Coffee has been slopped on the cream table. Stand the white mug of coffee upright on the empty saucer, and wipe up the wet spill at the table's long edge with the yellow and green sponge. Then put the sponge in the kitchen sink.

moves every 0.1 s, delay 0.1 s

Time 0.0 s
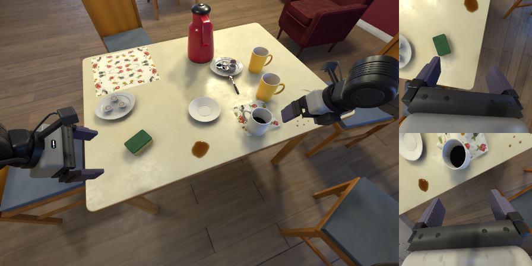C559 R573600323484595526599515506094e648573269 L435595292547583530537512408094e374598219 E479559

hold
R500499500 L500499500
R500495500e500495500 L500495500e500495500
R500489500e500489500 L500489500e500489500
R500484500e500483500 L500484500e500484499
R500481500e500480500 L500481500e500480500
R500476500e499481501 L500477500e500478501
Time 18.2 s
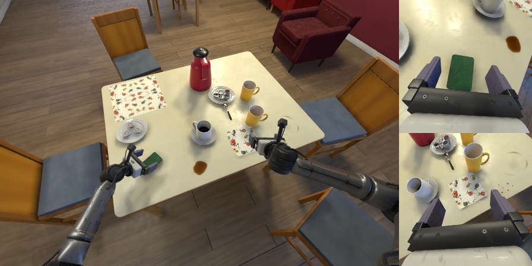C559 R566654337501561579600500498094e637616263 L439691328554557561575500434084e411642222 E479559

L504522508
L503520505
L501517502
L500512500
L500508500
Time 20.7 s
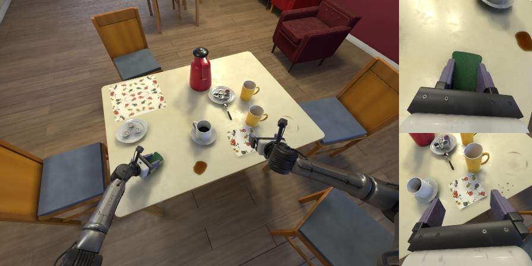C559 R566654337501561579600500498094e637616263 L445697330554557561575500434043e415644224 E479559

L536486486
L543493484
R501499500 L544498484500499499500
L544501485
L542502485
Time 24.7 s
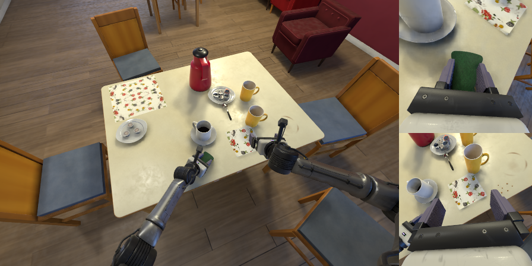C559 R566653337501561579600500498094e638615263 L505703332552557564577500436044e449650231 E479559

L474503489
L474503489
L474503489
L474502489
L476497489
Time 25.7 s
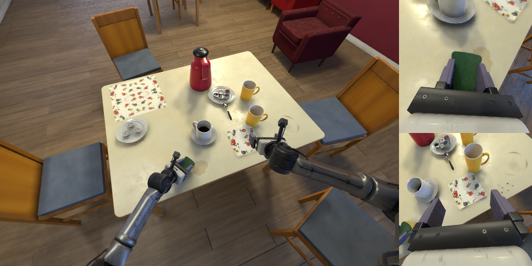C559 R566653337501561579600500498094e638615263 L482691321551558564578501438043e428653215 E479559

L474481467499488500500
L471484461499485500500
L469486459499484500500
L469487458499484500500
L468487457499484500500
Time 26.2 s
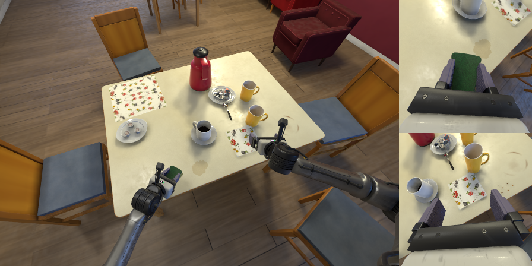C559 R566653337501561579600500498094e638615263 L467681302534559573591500458043e427659188 E479559

L469486458500484500500e521505445
L471487462500485500500e550508448
L476490466499487500500e569507457
L482494474499490501500e560503471
L487497483499494501500e540500484
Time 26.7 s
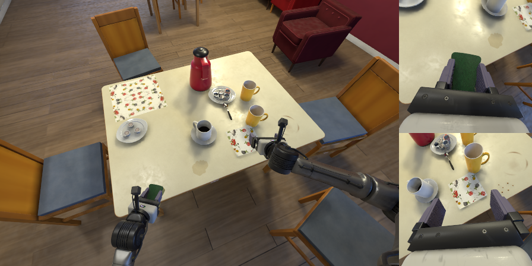C559 R566653337501561579600500498094e638615263 L452674282514560579599500483043e449661164 E479559

L492498492500497500500
hold
hold
L501501500
hold
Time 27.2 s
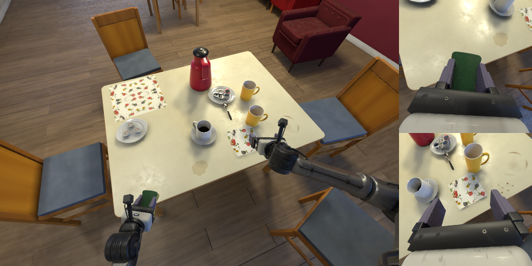C559 R566653337501561579600500498094e638615263 L449674278510560579599500487043e454661162 E479559

R500497500e500497500 L500497500e502497501
R500491500e500491500 L500490500e502491501
R500483500e500484500 L500483501e501484501
R500478500e500479500 L500479500e500480501
R500474500e501476501 L500474500e500479501
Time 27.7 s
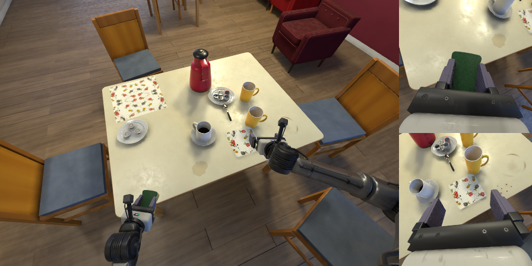C559 R566653337501561579600500498094e638614263 L449673279510560579599500487043e455660162 E479559

R500476500e500478501 L500476500e500479501
R500479501e500479500 L500479500e500479501
R500479500e500479500 L500479500e500479500
R500479500e500479500 L500478500e499479500
R500479500e500479500 L500479500e499479500
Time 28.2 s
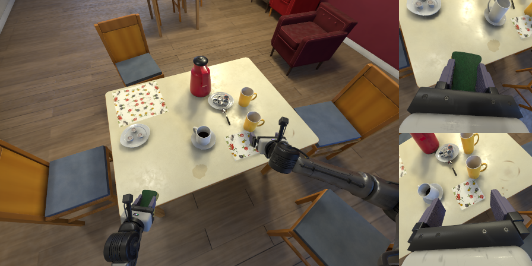C559 R566651337501561579600500498094e638614263 L449672278510560579599500487043e454660162 E479559

R500480500e500480500 L500480500e500479500
R500480500e500479500 L500480500e500479500
R500480500e500479500 L500480500e500479500
R500480500e500479500 L500480500e500479500
R500480500e500480500 L500480500e500479500
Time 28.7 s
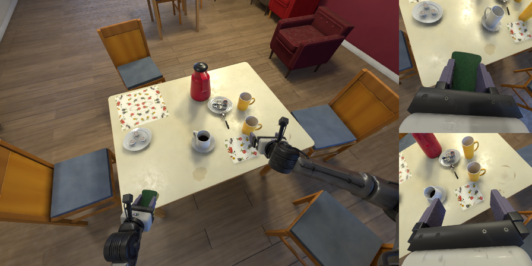C559 R566652337501561579600500498094e638614263 L449672279510560579599500487043e454660162 E479559

R500483500e499481499 L500483500e500479499
R500488500e499485498 L500488500e500481499
R500495500 Le500491499
hold
hold
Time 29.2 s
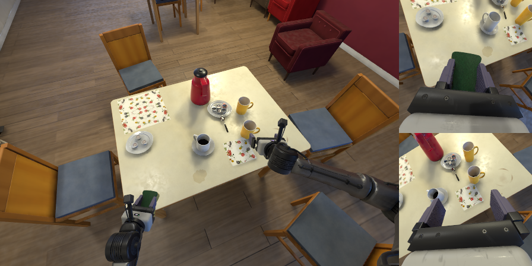C559 R566654337501561579600500498094e637616263 L449674278510560579599500487043e454661162 E479559

L500498500
hold
E502500
E514498
E539495
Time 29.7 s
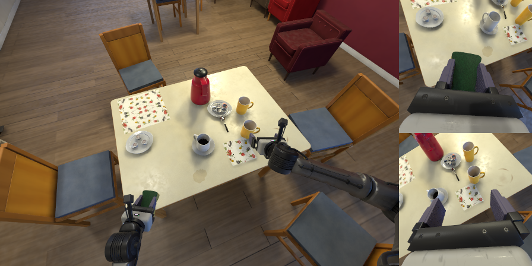C559 R567653337502561579600500498094e638616262 L449674279511560579599500487043e454661162 E479559

E571491
E603488
E629484
E647482
E657481
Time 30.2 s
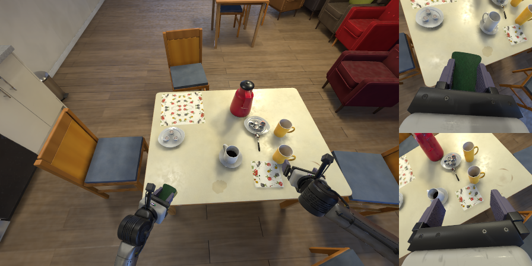C556 R607654295537561570588500453094e637617196 L476675295545560566583500444043e428662189 E506555

E656481
E645482
E625485
E597488
E563492
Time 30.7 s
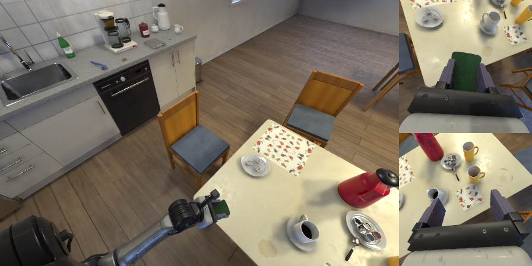C550 R620656199575561523530500405094e572618109 L528677292579560515519500402043e419664251 E551550

hold
hold
hold
hold
hold
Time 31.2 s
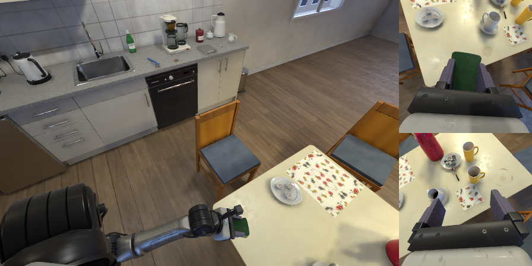C549 R614656180578561511514500401094e551619098 L537677287580560502503500400043e423664263 E560549

hold
hold
B500502501
B500506502
B500511504
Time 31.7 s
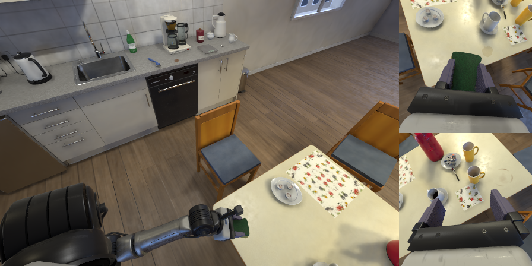C549 R614656180578561511514500401094e551619099 L537677286580560502503500400043e423664264 E560549

B500517506
B500524508
B500530509
B501535511
B501539513
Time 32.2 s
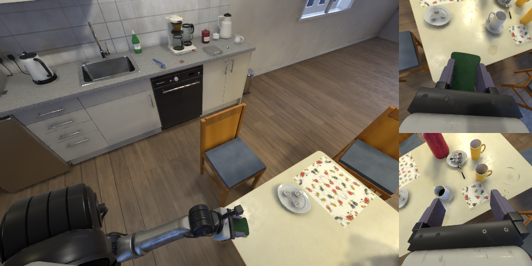C549 R614656180578561511514500401094e551619100 L537677287580560502503500400043e422664265 E560549

B501544515
B502549517
B503554518
B504558519
B505561520
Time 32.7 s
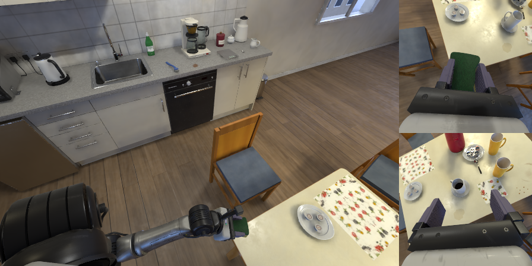C549 R614656180578561511514500401094e551619102 L537677287580560502503500400043e421664266 E560549

B506564521
B508567522
B509570523
B510571524
B512571524
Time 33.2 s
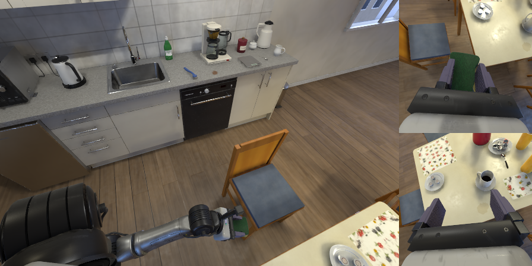C549 R614656180578561511514500401094e551619102 L537677287580560502503500400043e421664267 E560549

B514573524
B515573524
B515572524
B517570524
B518569523
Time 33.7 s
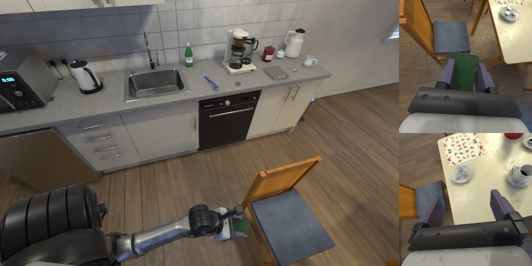C549 R614657180578561511514500401094e552619103 L537677287580560502503500400043e422664267 E560549

B519568523
B520565523
B520562522
B519559520
B519556519
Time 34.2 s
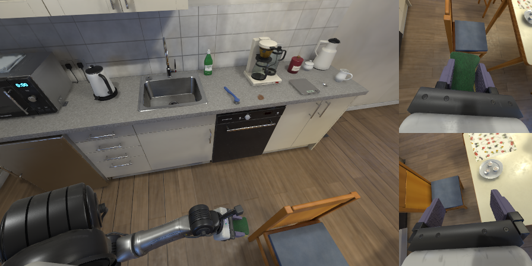C549 R614656180578561511514500401094e551619102 L537677287580560502503500400043e422664266 E560549

B519551518
B519547517
B517542515
B515538514
B514533512
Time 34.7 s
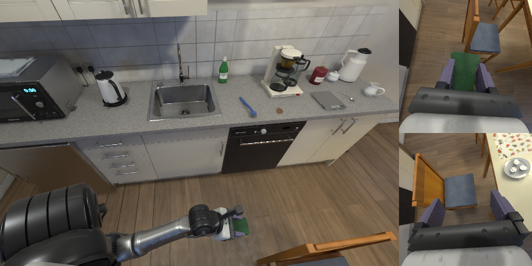C549 R614656180578561511514500401094e552619101 L537677287580560502503500400043e423664265 E560549

B513527510
B510522508
B507517506
B506512504
B504507502
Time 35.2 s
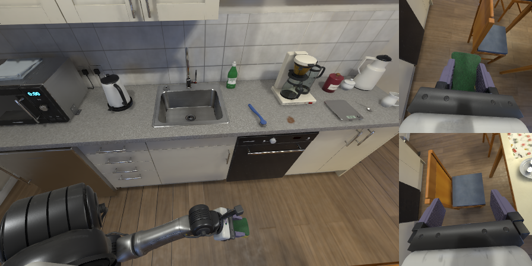C549 R614657180578561511514500401094e552619099 L537677287580560502503500400043e423664264 E560549

B501503501
B502504502
B504509504
B507515506
B510520508
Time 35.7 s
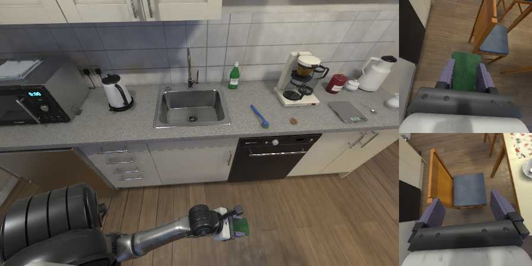C549 R614656180578561511514500401094e552619100 L537677286580560502503500400043e423664264 E560549

B513526509
B515531511
B518535513
B520539515
B523543516
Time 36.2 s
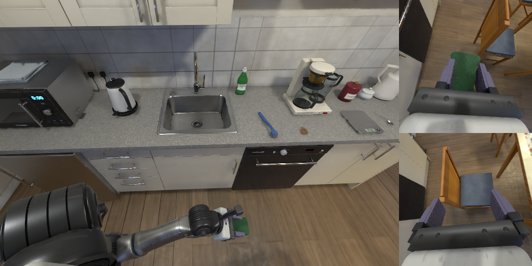C549 R614656180578561511514500401094e552619101 L537677287580560502503500400043e423664266 E560549

B526546518
B528550519
B530553521
B533555522
B536557522
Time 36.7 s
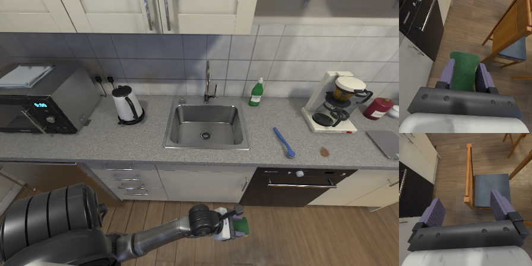C549 R614656180578561511514500401094e553619102 L537677287580560502503500400043e423664267 E560549

B538558523
B540559524
B542560524
B543560524
B545560525
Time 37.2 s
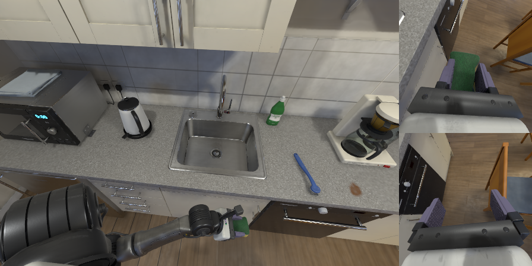C549 R614656180578561511514500401094e553619103 L537677287580560502503500400043e423664267 E560549

B546558525
B546556524
B546555524
B546553523
B546551523
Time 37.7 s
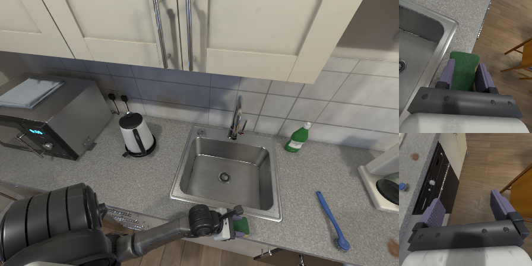C549 R614656180578561511514500401094e553619103 L537677287580560502503500400043e424664267 E560549

B545548522
B544544521
B542541519
B539539518
B537535517
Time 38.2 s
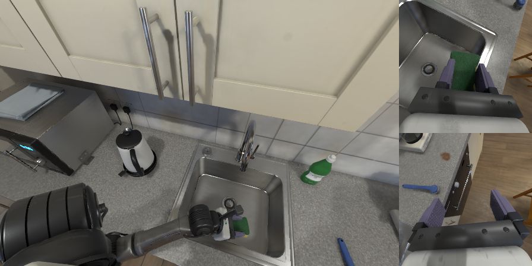C549 R614656180578561511514500401094e553619102 L537677287580560502503500400043e423664266 E560549

B534530516
B530527514
B527524512
B524520510
B519515508
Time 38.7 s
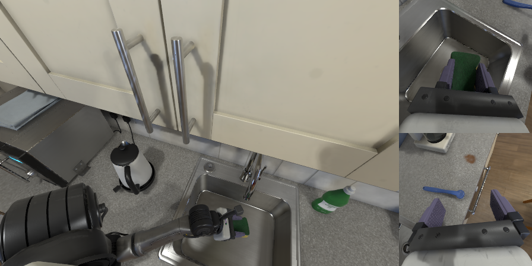C549 R614657180578561511514500401094e552619100 L537677287580560502503500400043e424664265 E560549

B514512507
B510509505
B506504502
hold
hold
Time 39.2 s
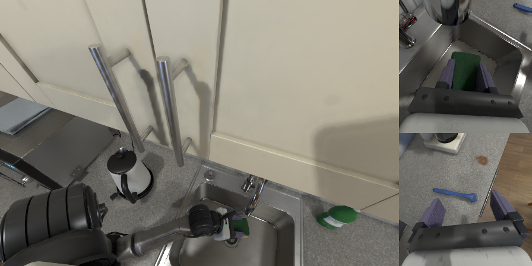C549 R614656180578561511514500401094e551619098 L537677287580560502503500400043e423664263 E560549

hold
hold
hold
hold
hold
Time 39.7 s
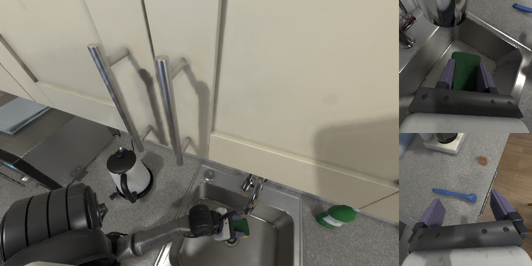C549 R614656180578561511514500401094e551619098 L537677287580560502503500400043e423664263 E560549

hold
L502506496
L505514492500501501500
L510526487500503501500e508501491
L515535487500504502500
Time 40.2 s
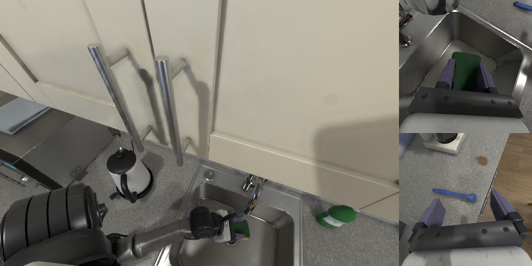C549 R614656180578561511514500401094e551619098 L539681284580561501502500400043e425664261 E560549

L519543494500504502500
L521546505500505502500
L521545518500505503500
L519542526501504503500
L517542526500504502500
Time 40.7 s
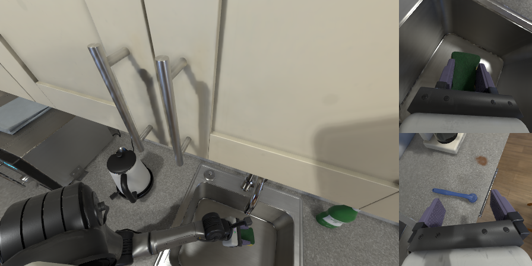C549 R614656180578561511514500401094e551619098 L550705286577564495493500400043e436666272 E560549

L513543522500504502500
L508544516
L504543509
L501539503
L500532500
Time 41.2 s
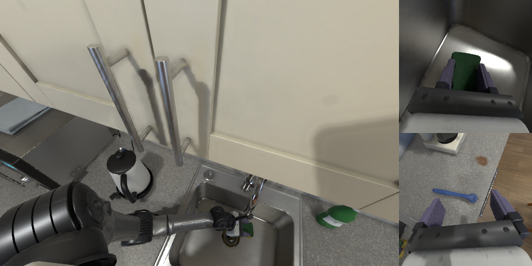C549 R614656180578561511514500401094e551619098 L555728295575565492489500401043e448665284 E560549

L500523500
L500517500
L500513500
L500511500
L500508501
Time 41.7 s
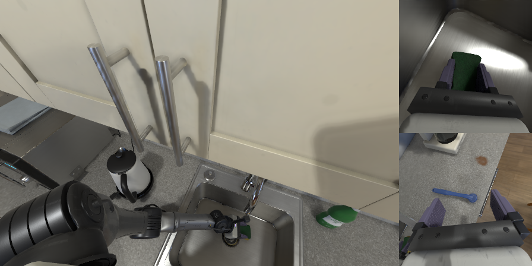C549 R614656180578561511514500401094e551619098 L555739295575565492489500401043e453663288 E560549

L499506501
L499504500
hold
hold
hold
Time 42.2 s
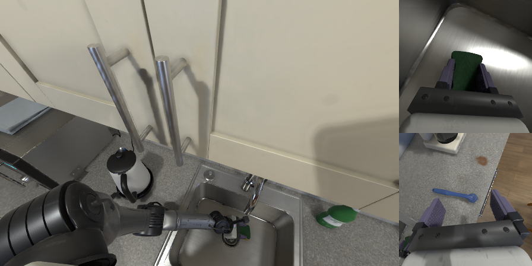C549 R614656180578561511514500401094e551619098 L555741295575565492489500401043e454663289 E560549

L500501500500500500533
hold
hold
hold
hold
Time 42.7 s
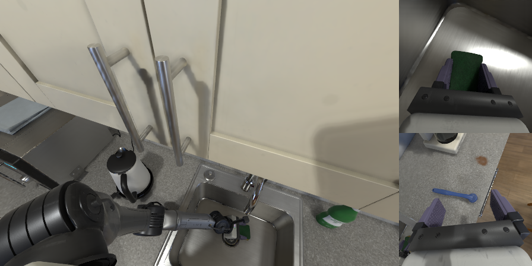C549 R614656180578561511514500401094e551619098 L555741295575565492489500401060e455663289 E560549

hold
hold
hold
L500497500
L500493500
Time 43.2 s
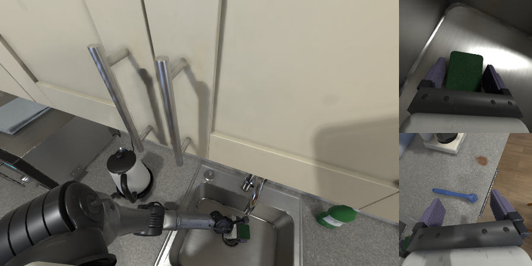C549 R614656180578561511514500401094e551619098 L555741295575565492489500401076e454663289 E560549

L500488499
L501481499
L500474499500500500518
L499468498
L499462497
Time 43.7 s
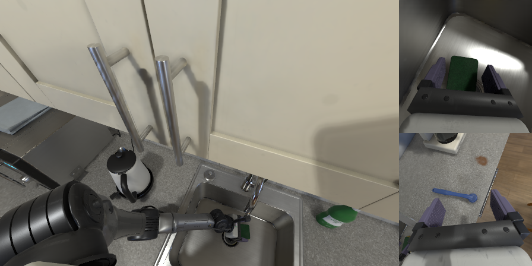C549 R614656180578561511514500401094e551619098 L555731295575566492489500401076e447665284 E560549

L499456495
L497452492
L493453487
L488457480
L485461473499500498500
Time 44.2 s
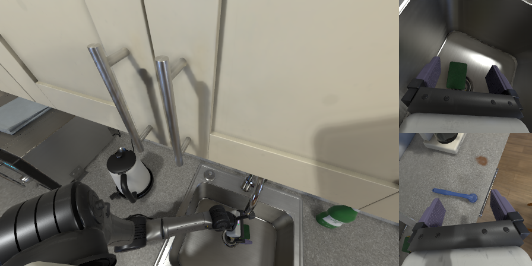C549 R614656180578561511514500401094e551619098 L552707290575566492489500401094e437666275 E560549

L482465467499500496500
L479470464500500496500
L478472463500500496500
L478474462499501496500e476494459
L480475464499501497500e483490442
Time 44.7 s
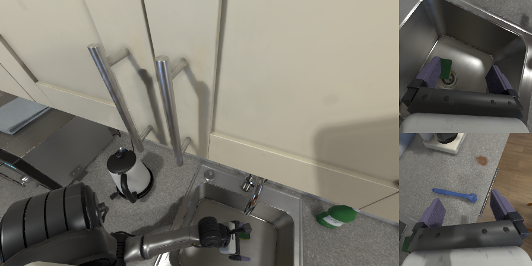C549 R614656180578561511514500401094e551619098 L541689272579561492490500401094e424664258 E560549

L482479468499500497500e490485433
L487483476e494484442
L491489485500500499500e497488461
L495493493e499493479
hold
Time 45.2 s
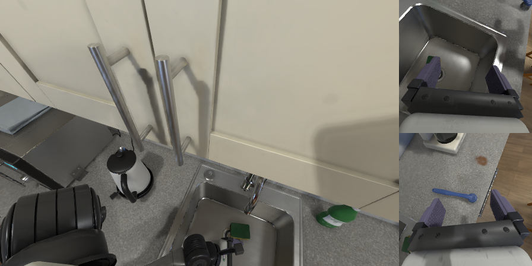C549 R614656180578561511514500401094e551619098 L534680259581558491489500401094e420657233 E560549

hold
hold
L500500499
hold
hold
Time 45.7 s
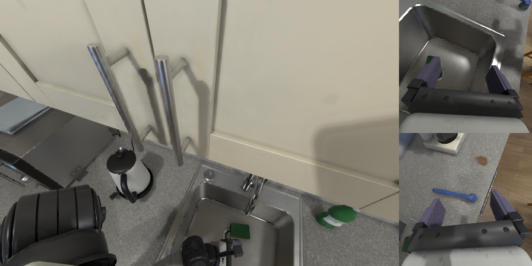C549 R614656180578561511514500401094e551619098 L533680259581558491489500401094e420657232 E560549

hold
hold
hold
hold
hold
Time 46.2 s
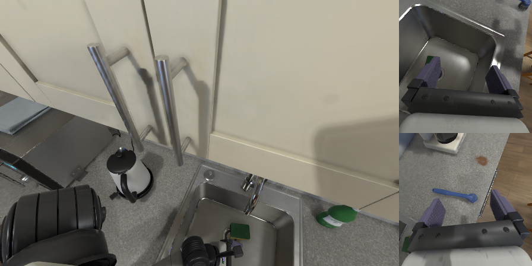C549 R614656180578561511514500401094e551619098 L533680259581558491489500401094e420657232 E560549

hold
hold
hold
hold
hold
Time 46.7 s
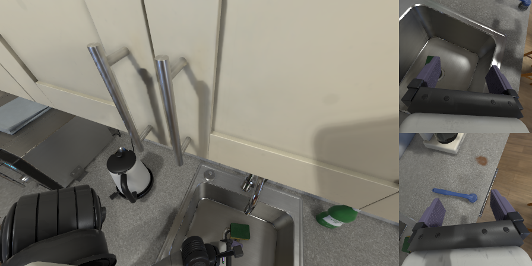C549 R614656180578561511514500401094e551619098 L533680259581558491489500401094e420657232 E560549

done
